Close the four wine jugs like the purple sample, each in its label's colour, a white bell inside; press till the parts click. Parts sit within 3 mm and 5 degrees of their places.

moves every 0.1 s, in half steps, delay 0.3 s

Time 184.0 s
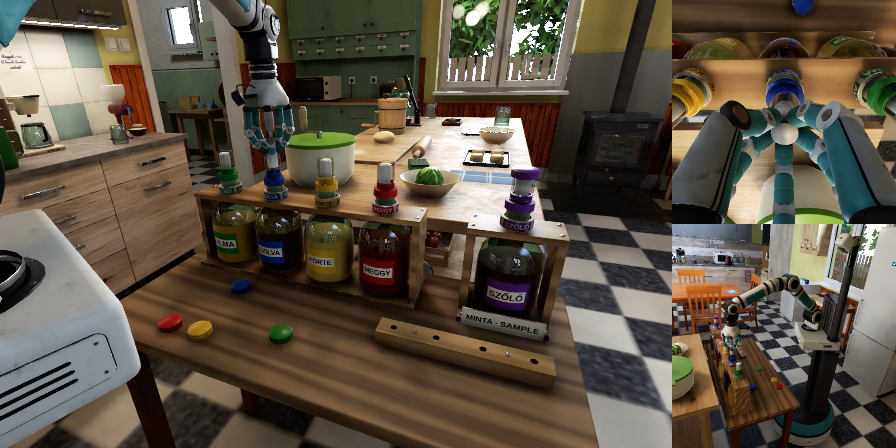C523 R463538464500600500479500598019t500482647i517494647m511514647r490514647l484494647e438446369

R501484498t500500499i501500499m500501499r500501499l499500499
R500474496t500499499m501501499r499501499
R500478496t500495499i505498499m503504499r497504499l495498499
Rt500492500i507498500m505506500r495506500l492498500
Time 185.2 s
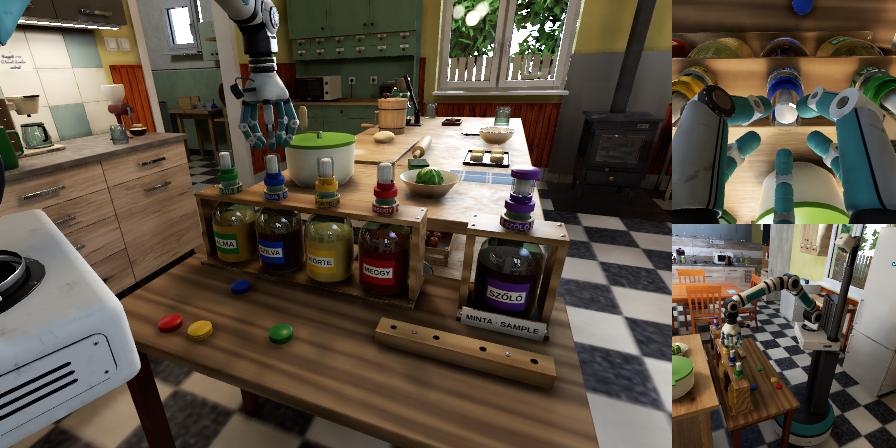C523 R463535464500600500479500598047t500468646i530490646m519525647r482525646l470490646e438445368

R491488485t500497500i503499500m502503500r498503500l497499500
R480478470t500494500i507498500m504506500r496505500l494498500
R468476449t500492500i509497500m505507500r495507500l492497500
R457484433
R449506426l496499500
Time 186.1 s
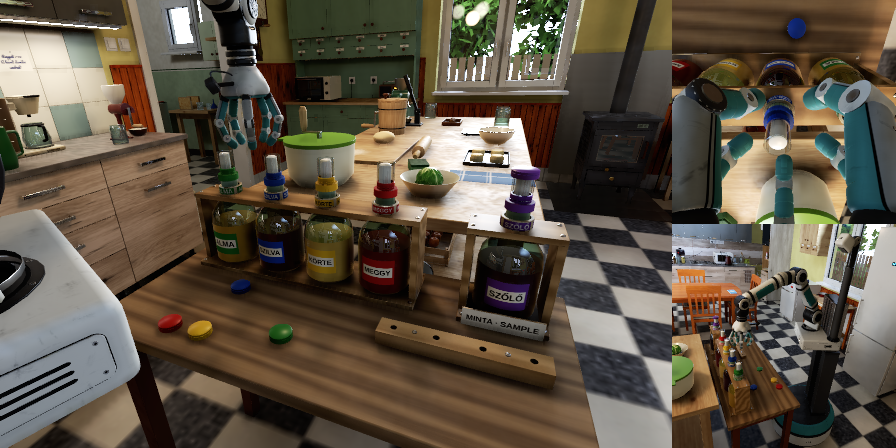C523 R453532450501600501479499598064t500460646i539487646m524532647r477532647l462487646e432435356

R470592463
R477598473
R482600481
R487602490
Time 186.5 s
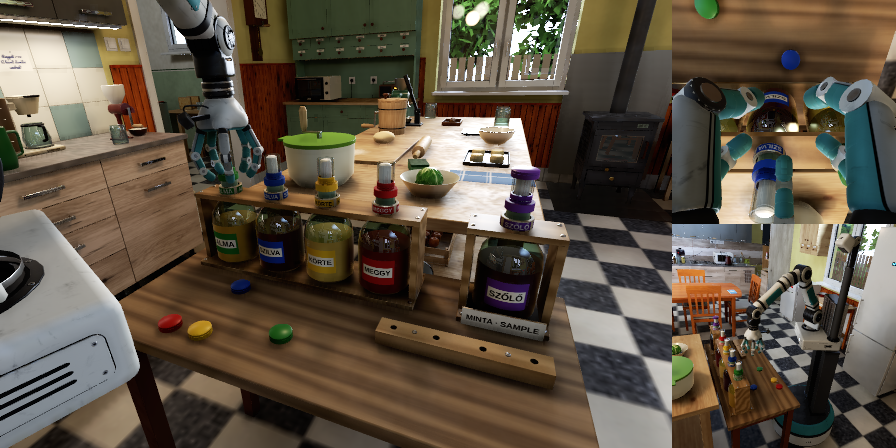C523 R444548438500600501478499598065t500459646i539487646m524533647r476533647l461487646e429432352

R491602496
R495602502
R499600506
R502590512
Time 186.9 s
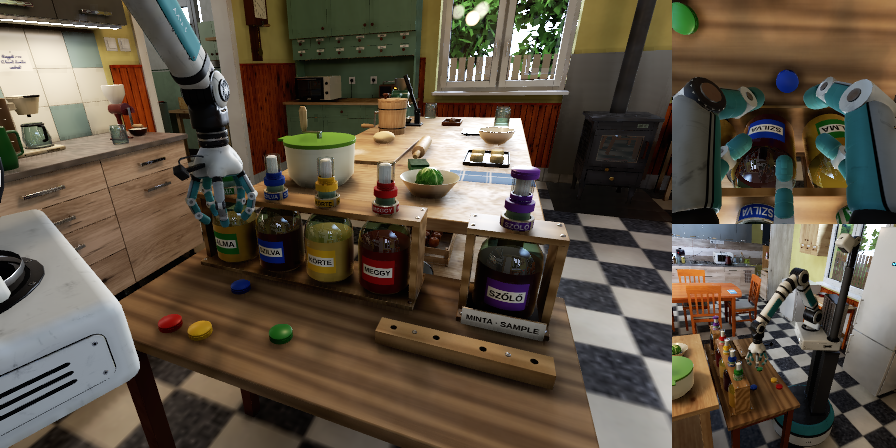C523 R439570434500600500478500598065t500459646i539487646m524533647r476533647l461487646e429437361

R503576512
R503558512
R505540509
R503518503
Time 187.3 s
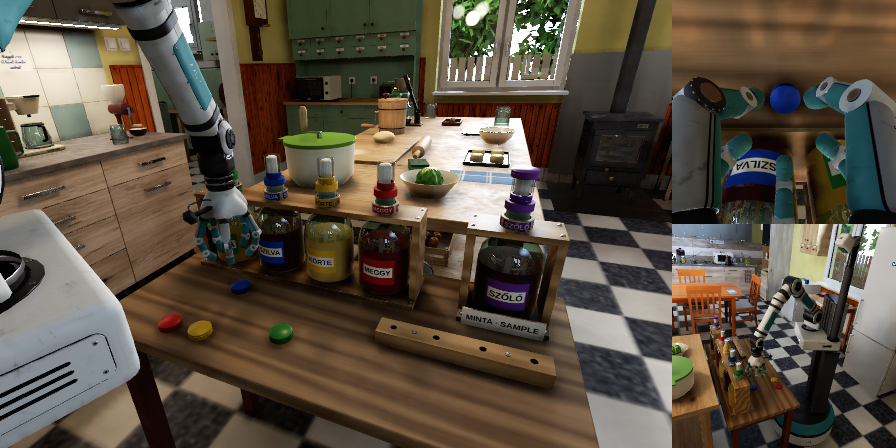C523 R439593436500600500478500598065t500459646i539487646m524533647r476533647l461487646e431449374

hold
hold
hold
R501520498t500501500i499500500m499498500r501499500l501500500
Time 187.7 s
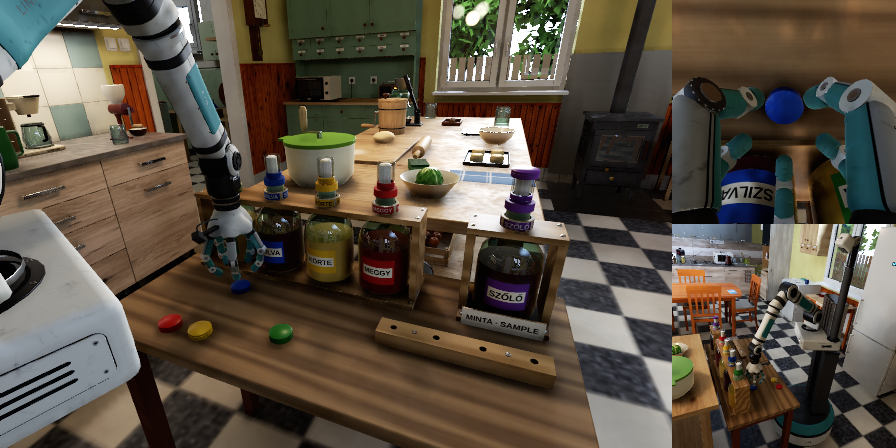C523 R440602438500600500478500598065t500459646i539487646m524533647r476533647l461487646e432456379

R501544498t500505500i496501500m497496500r503496500l504501500
R501552498m497496500
R501546498t500505500i496502500m497496500r503496500l504502500
R499532497t500504500i496502500m497496500r503496500l504502500
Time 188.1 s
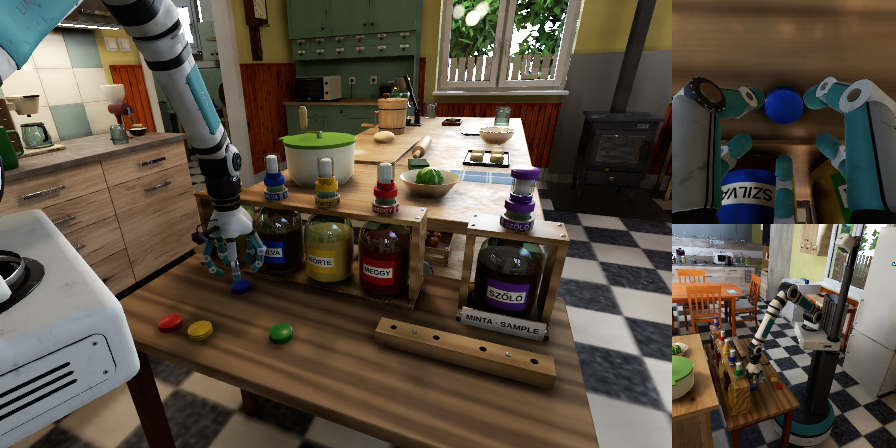C523 R440604438500600500478500598065t500459646i539487646m524532647r476533647l461487646e432457380

R499518497t500504500i496501500m497496500r503496500l504502500
Rt500504500i496501500m497496500r503496500l505501500
Rt500504500i496501500m497496500r503496500l505501500
Rt500504500i496501500m497496500r503496500l505501500
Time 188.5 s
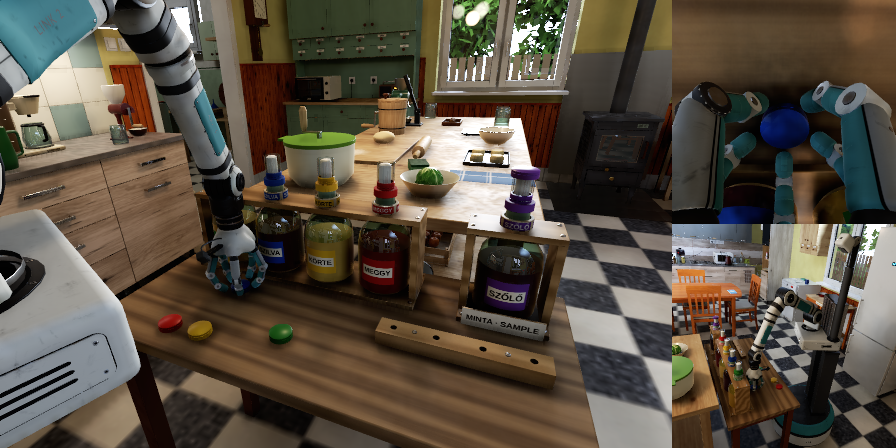C523 R440614438500600500478500598053t500465646i535489646m520528647r480528647l466489646e432465385

R501498498t500499500i496501500m498498500r503496500l505502500
Rt500499500i496501500m500500499r500500499l500501500
Rt500502500i499500500m498497499r501498499l502501499
R499496497t500519492i477508488m484479487r515479487l524508487
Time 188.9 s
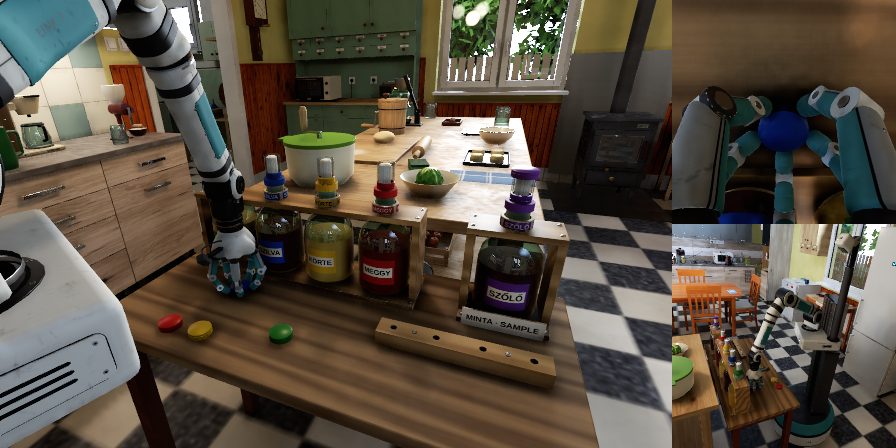C523 R440615438500600500478500598044t500469647i530490647m518524647r483524647l471490647e433465385

R500480496t500534480i459514469m473463467r526463468l543514468
R500462496t500541469i450516452m468457449r531457450l551517451
R501440494
R500422491l549516452
R500408491t500539471i452515454
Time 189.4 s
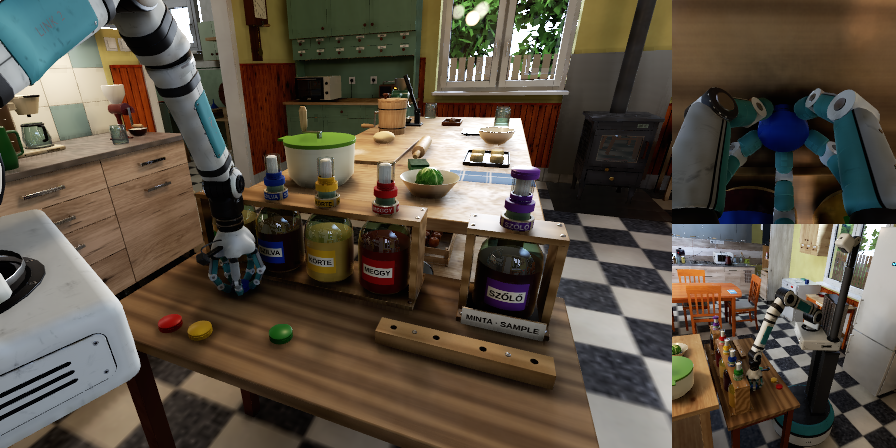C523 R440614438500600500478500598040t500471646i527491646m516522646r484522646l473491646e432464385

R500400491
R501398494
R503398499
R505398504
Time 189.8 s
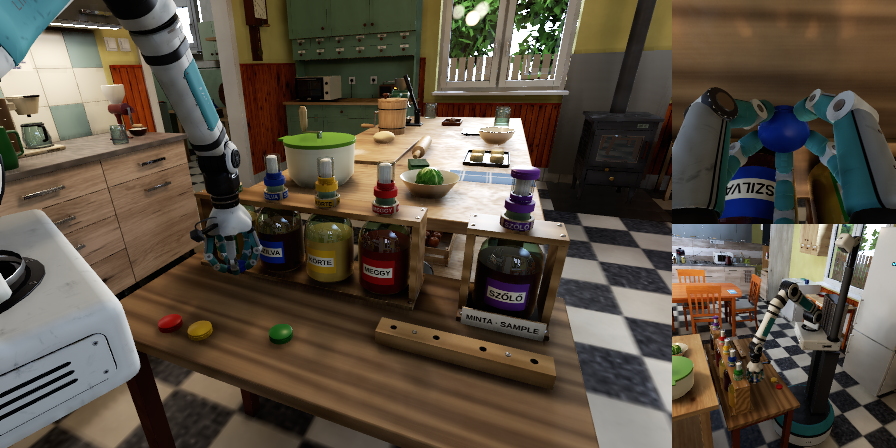C523 R440598437500600501478499598039t500472645i526492645m516522646r484522646l474492646e431453377

R508398508
R510398513
R512400518
R516402524
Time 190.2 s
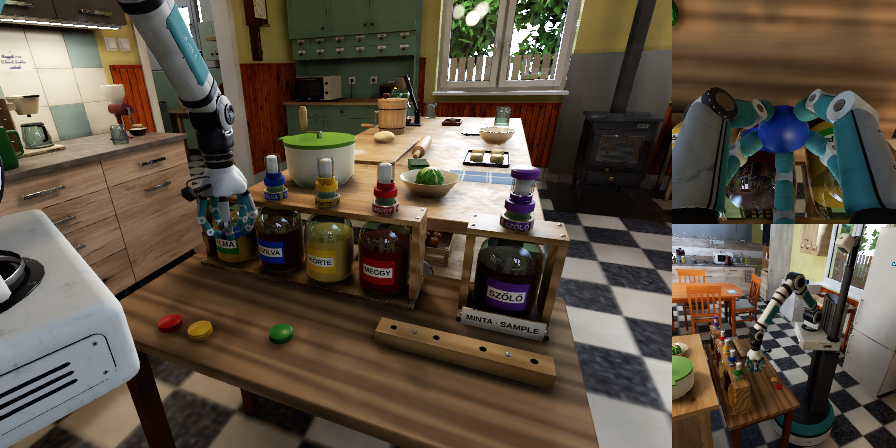C523 R440576437500600501478499598039t500472645i526492645m516522646r484522646l474492646e430441365

R520406530
R525410537
R531416544
R539426552
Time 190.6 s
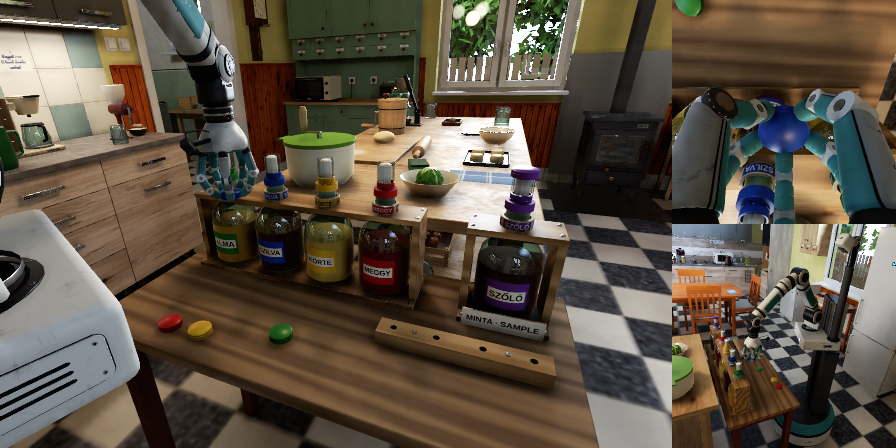C523 R443554442500600501478499598039t500472645i526492645m516522646r484522646l474492646e430435357

R545438557
R552456555
R553472549
R544486534
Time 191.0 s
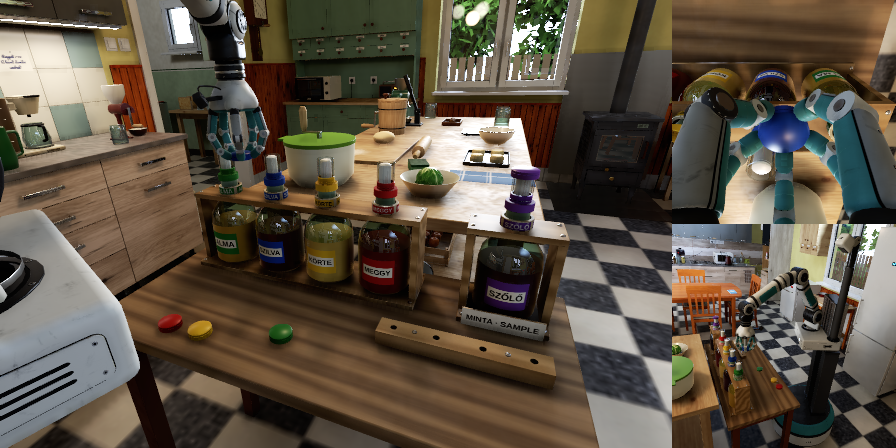C523 R449536452500600500478500598039t500472645i526492645m516522646r484522646l474492646e431436358

R532494521m470456449l549516453
R517496507
R504498500
hold
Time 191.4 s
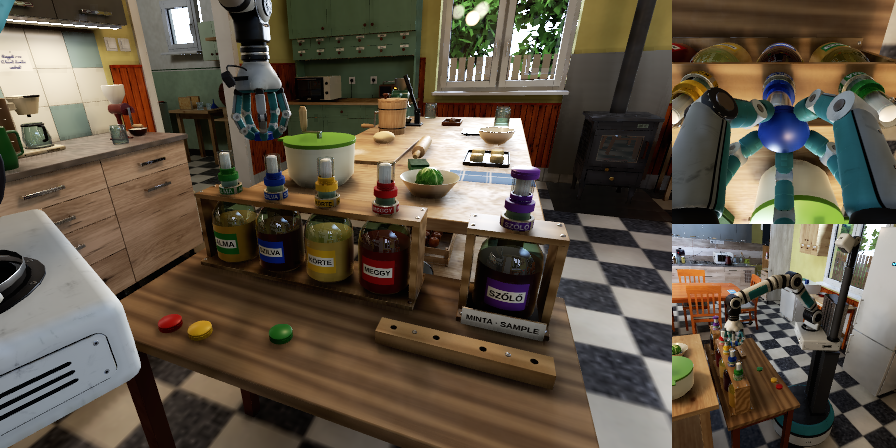C523 R460529463500600500478500598039t500472645i526492645m516522646r484522646l474492646e436443366

hold
R501514498
R502530496
R502538496
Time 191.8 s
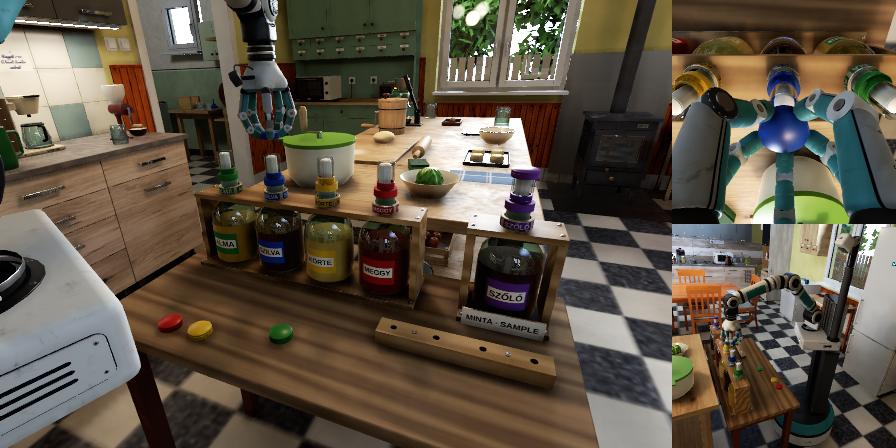C523 R462529464500600500478500598039t500472645i526491645m516522646r485522646l474492646e437444367

R501534498
R499526497
R500518496
R500514496
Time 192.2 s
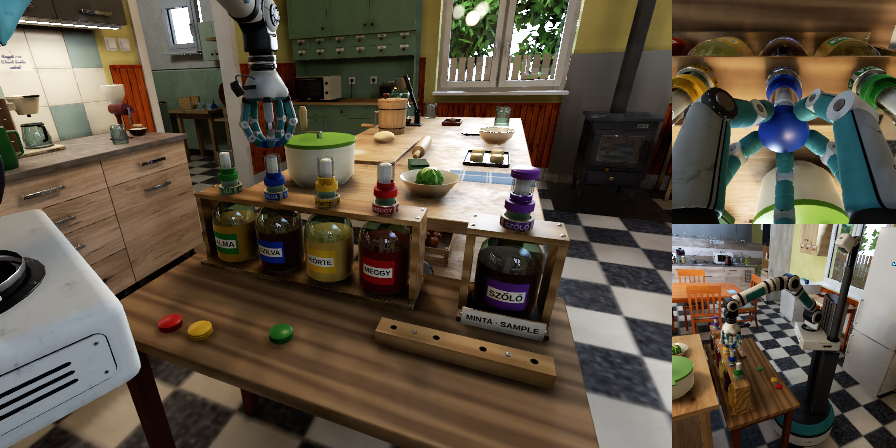C523 R463535464500600500478500598039t500472645i526491645m516522646r485522646l474492646e438445369

R501512498
hold
hold
R500500496
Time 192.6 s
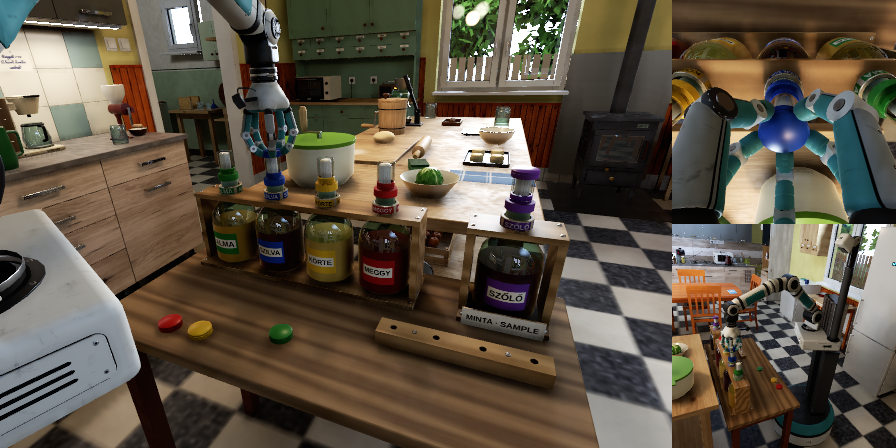C523 R462540464500600500478500598039t500472645i526491645m516522646r485522646l474492646e438446370

hold
Rt500531480i460514469m474463465r526464465l541513468
Rt500511495i484505493m489485492r511485492l517505493
Rt500499500i499500500m500499500r500499500l501500500
Ri500499500m501500500r499500500l500501500
Rl500500499
